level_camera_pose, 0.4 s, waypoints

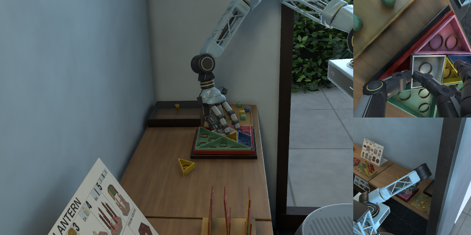R 126 703 1616, 16 97 -19, 59 -25 -77, 0, tips 0 -12 175, 30 94 176, 0 9 178, -30 95 176. Base. Camera 1551, -2 37 93, 100 6 0
R532676654516597481559475423000t500500500i500500500m500500500r500500500 B500500500

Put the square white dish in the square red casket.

R531675654515597481559476423000t500498500m500502499
